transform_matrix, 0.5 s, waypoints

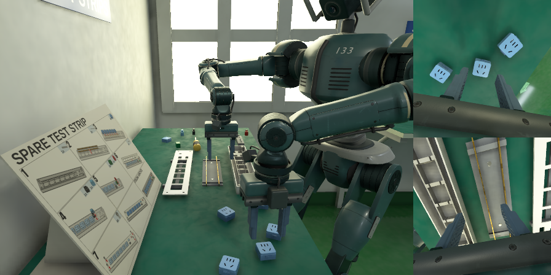R 388 -177 60, 0 0 -100, 86 -51 0, 66. L 540 221 59, 0 -1 -100, -92 39 0, 50. Base. Camera 884 560 402, -49 -82 -30, -86 51 0
right matrix: 0.509 0.861 -0.001 0.388 0.861 -0.509 -0.002 -0.177 -0.002 0.000 -1.000 0.060; gripper: 0.066
left matrix: -0.394 -0.919 0.001 0.540 -0.919 0.394 -0.005 0.221 0.005 -0.003 -1.000 0.059; gripper: 0.050
base: 0.000 0.000 0.000

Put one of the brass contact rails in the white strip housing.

right matrix: 0.508 0.861 -0.004 0.396 0.861 -0.508 -0.002 -0.179 -0.004 -0.003 -1.000 0.057; gripper: 0.018
left matrix: -0.394 -0.919 0.001 0.540 -0.919 0.394 -0.006 0.221 0.005 -0.003 -1.000 0.059
